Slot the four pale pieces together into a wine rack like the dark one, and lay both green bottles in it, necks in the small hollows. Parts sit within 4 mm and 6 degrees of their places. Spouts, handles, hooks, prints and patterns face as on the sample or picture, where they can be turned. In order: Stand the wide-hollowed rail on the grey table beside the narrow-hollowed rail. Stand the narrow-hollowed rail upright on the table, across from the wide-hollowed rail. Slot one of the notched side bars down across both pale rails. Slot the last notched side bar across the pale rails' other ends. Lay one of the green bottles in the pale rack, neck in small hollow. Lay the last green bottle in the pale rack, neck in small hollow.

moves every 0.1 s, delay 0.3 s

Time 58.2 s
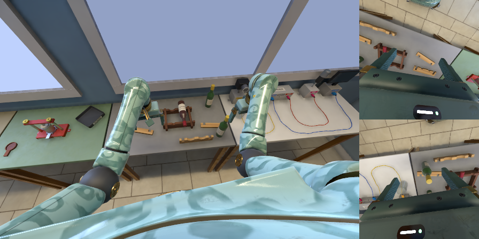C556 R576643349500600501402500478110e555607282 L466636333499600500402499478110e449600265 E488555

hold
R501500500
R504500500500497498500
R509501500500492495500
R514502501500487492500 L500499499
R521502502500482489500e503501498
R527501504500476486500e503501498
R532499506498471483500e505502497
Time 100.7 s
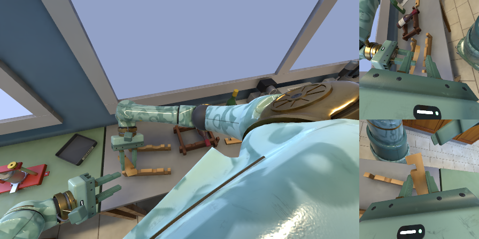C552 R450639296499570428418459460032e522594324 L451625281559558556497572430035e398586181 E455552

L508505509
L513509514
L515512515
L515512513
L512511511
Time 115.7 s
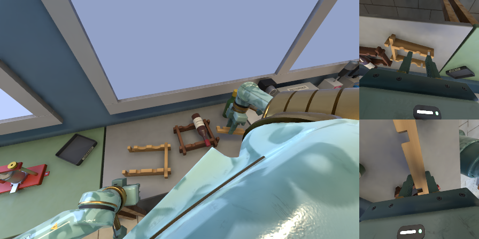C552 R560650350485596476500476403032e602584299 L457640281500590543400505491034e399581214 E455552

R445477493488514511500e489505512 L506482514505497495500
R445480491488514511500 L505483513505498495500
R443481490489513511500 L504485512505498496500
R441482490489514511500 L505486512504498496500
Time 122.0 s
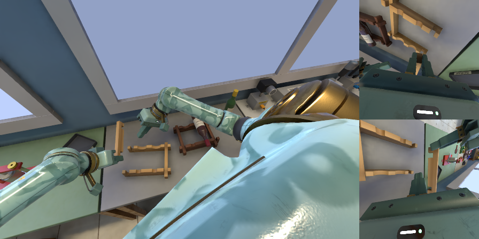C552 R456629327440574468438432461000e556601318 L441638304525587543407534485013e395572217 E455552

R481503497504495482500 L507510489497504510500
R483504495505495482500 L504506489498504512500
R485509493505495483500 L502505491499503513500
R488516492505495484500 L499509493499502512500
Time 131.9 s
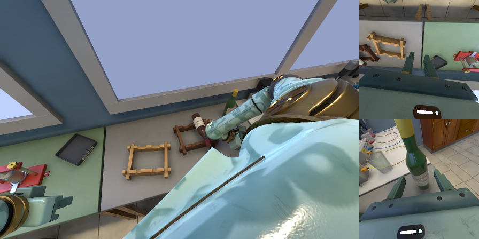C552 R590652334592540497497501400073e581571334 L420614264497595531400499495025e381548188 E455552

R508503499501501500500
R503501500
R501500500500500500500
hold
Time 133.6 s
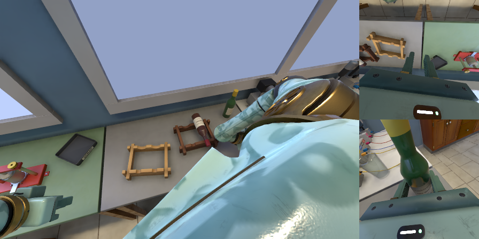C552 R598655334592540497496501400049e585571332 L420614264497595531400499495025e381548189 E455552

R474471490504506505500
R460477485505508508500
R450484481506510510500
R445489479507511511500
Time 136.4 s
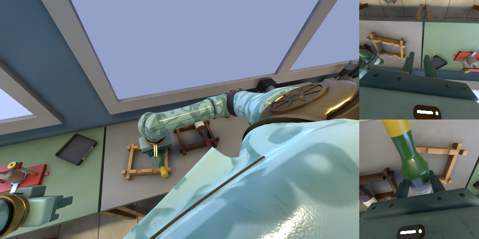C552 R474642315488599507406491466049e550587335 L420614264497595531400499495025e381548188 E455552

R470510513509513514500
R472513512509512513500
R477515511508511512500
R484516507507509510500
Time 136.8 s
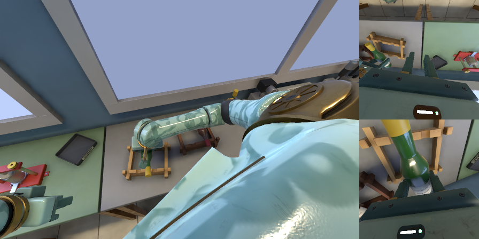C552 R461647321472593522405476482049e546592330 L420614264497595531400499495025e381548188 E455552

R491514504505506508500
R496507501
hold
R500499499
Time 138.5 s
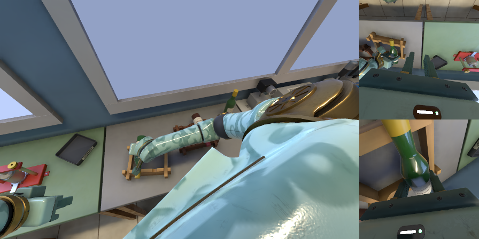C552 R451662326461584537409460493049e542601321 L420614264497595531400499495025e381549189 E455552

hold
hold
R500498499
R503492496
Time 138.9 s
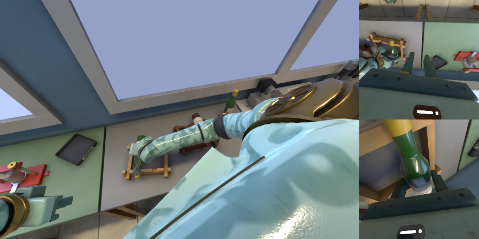C552 R451663326461584537408460493060e542601321 L420614264497595531400499495025e381549188 E455552

R508483493
R512475489e512497504
R513469488e512496504
R511465492500501501500e511495505
R508464498499501501500e509496505
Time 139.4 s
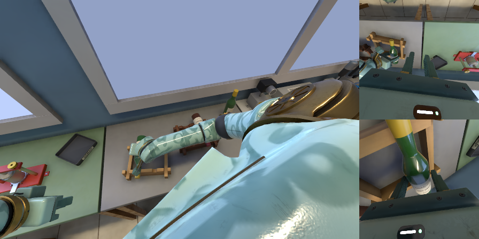C552 R452659325461584537409460494060e544601321 L420614264497595531400499495025e382549188 E455552

R505476501e507505494
Re506515480
Re505519471
R500500500e504519469
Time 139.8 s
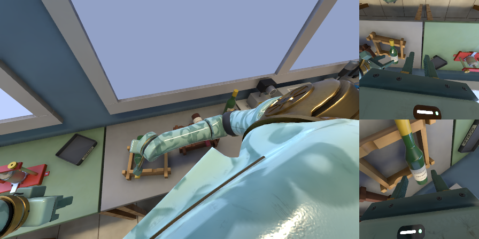C552 R457645321460584537409459494060e548599323 L420614264497595531400499495025e381549189 E455552

R500499501500501500513e502518468
R495494515499502502500e497510483
R488485533498504504500e491498505
R482482547497505505500e485490519
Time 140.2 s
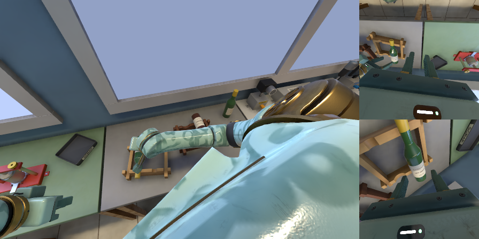C552 R457643322460584536409459495060e551606313 L420614264497595531400499495025e381549189 E455552

R481483551497506505500e484488522
R489482550496507506500e491488521
R501479549494509508500e503487520
R518475542493511510500e519488516
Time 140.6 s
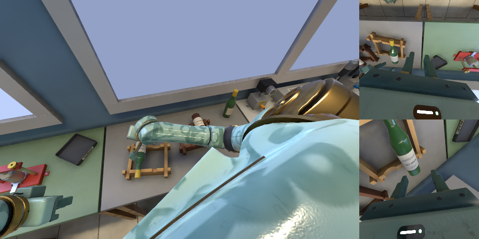C552 R453639333458584536411455500060e547606312 L420614264497595531400499495025e381549189 E455552

R532473532493512511500e533488511
R542473522492513511500
R546474515492512511500
R548476510493511510500
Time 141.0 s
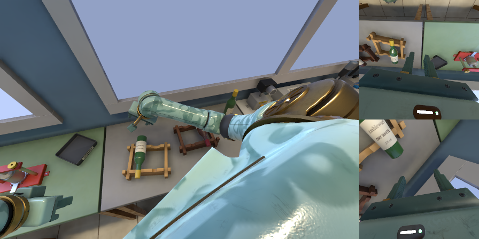C552 R453630353454582534417447516073e548601320 L420614264497595531400499495025e382548188 E455552

R550477507493511510500
R552478503492511510500
R552479501492511509500
R552480501493511509500e549479475
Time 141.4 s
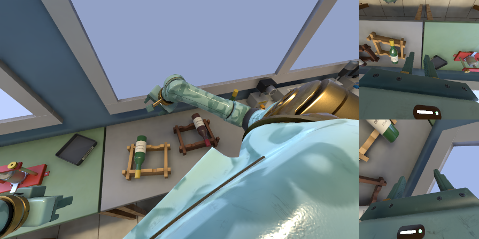C552 R471619361447578534431437536073e568595322 L420614264497595531400499495025e381549188 E455552

R552483501493511510500e543486465
R553487501492512511500e536494456
R555490502491513511500e528499451
R556493504491513510500e521501451
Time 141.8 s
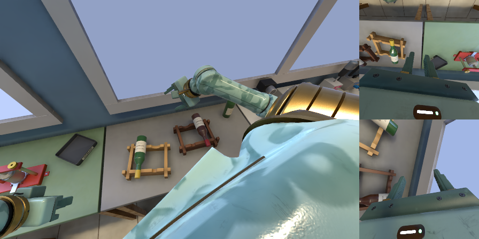C552 R493610362441573534447433553073e590585315 L420614264497595531400499495025e381549188 E455552

R555497504492513511500
R553501504492514511500
R552505504491514511500e502508459
R549509504491513511500e497509466
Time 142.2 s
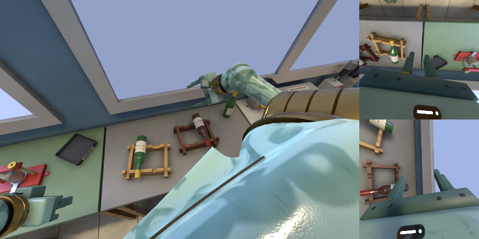C552 R515605364436568536468434568073e603583297 L420614264497595531400499495025e381549188 E455552

R547512505491513512500e497507471
R545515505491513512500e497505477
R544517505491514511500e496505482
R541519505491513511500
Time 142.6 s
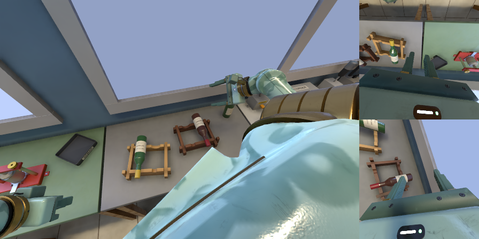C552 R537606366432562540493440580073e605586279 L420614264497595531400499495025e381549189 E455552

R539522505491513511500
R538523507491513512500
R537524507492513511500
R535524508492513511500
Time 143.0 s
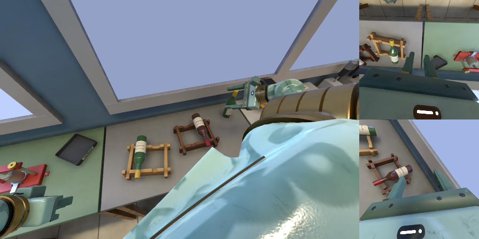C552 R555613368430555545518453586073e604588272 L420614264497595531400499495025e381549189 E455552

R533525509491514511500
R531526511491513511500
R528528514491513511500
R520529518492513511500
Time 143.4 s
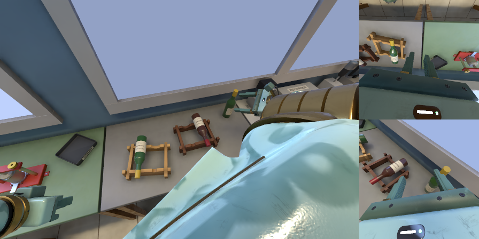C552 R570623371430549551541469586073e602590271 L420614264497595531400499495025e381549188 E455552

R512530521492513510500
R503525521493510508500
R494518518495506505500
R493509512498503502500
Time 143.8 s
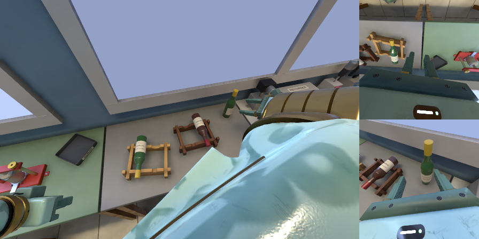C552 R582635377432545558560489579073e599593278 L420614264497595531400499495025e381549188 E455552

R496503505
hold
hold
R494506506499500499500
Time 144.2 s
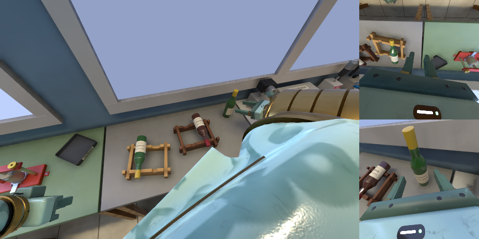C552 R581643385434543562568500573073e595596286 L420614264497595531400499495025e381549188 E455552

R487512513499499499500
R483514517
R482513518
R483511516
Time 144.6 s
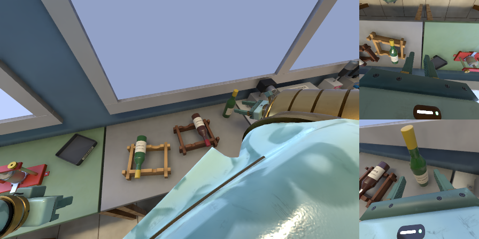C552 R580644386434544561568500573073e594596287 L420614265497595531400498495025e381549189 E455552

R485509513
R490507509
R495503505
hold
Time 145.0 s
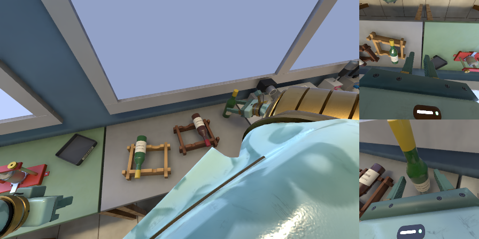C552 R572650393434544561568500574073e589598295 L420614264497595531400499495025e381549188 E455552

R500500500
R500500500
R500500500500500500460
R500499500500500500460
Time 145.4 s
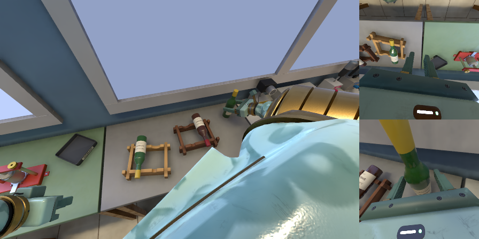C552 R570651396434544561568500574073e587599298 L420614264497595531400499495025e381549189 E455552

R500499500500500500460
R500499500500500500490
R500499500500500500490
R500499500500500500490
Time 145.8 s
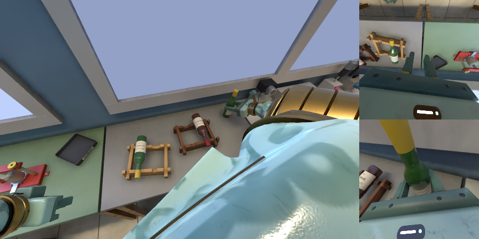C552 R569652396434544561568500574048e587599298 L420614264497595531400499495025e381549188 E455552

hold
hold
R500499499
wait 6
R500498499
hold
hold
hold
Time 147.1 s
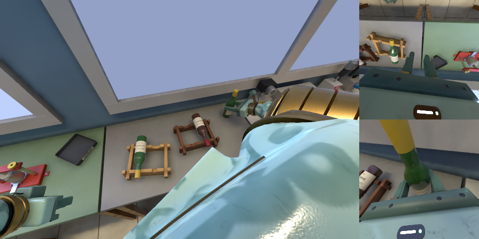C552 R569652396434544561568500574048e587599298 L420614264497595531400499495025e381549188 E455552

R501489500
R499479500e507498490
R494473496502497497500
R488472492504493493500
R483477489506489490500
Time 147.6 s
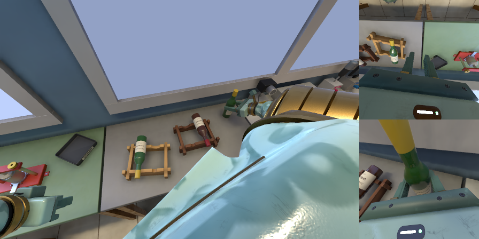C552 R569650395434545561568500574048e587599297 L420614264497595530400499495025e381549188 E455552

R479483488506487489500
R478488487506487488500
R478489487507487488500
R479491487507486488500
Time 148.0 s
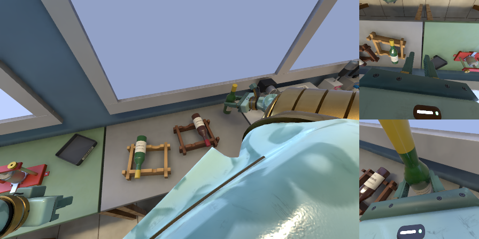C552 R565640393434548557561490579048e593596291 L420614264497595531400498495025e381549188 E455552

R479491487507486488500
R478491487507487488500
R478492486506487488500e504497498
R477493485506487488500e503497499
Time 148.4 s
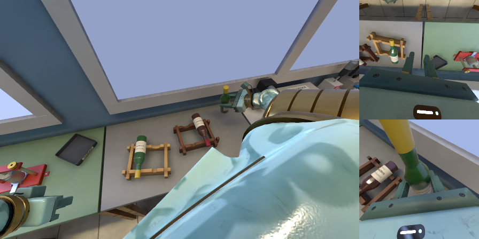C552 R556636388433555549541473587048e596594289 L420614264497595531400499495025e381549188 E455552

R476493485507487488500
R475494485507487488500
R474494484506486488500
R473495483506486487500
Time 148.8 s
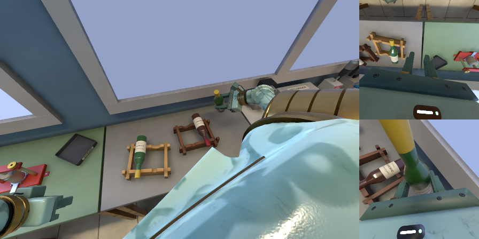C552 R546634382435563542518459589048e598592288 L420614264497595531400498495025e381549188 E455552

R472496482507487487500
R470496482507487488500e498501507
R469496481506487488500
R468498480506486488500
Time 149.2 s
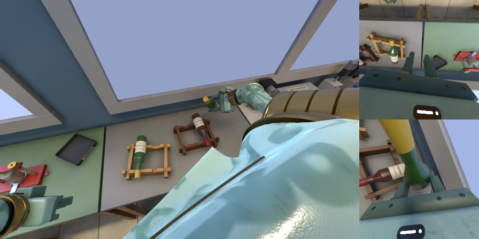C552 R535632375440571536492449586048e600590289 L420614264497595531400498495025e381549188 E455552

R467498480507486488500
R467499479506486488500
R466499479506487488500
R466500478506487488500e482508519
